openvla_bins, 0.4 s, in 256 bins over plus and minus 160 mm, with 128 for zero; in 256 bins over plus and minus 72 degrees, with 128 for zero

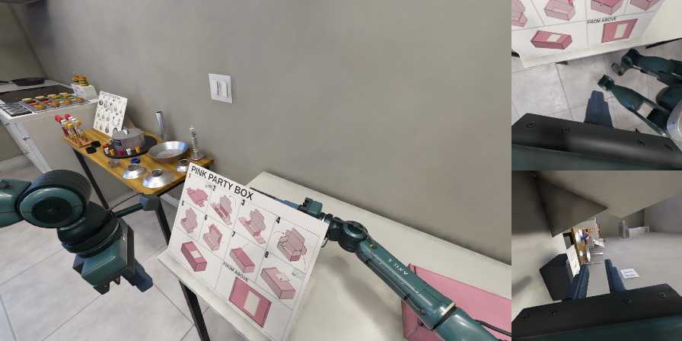R 66 109 614, -85 -27 44, -5 -81 -59, 30. L -205 205 381, 26 82 52, 49 35 -80, 0. Base. Camera 1360, 0 -84 -55

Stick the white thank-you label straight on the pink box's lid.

128 128 128 128 128 128 69 128 128 128 128 128 128 0 135 146 131
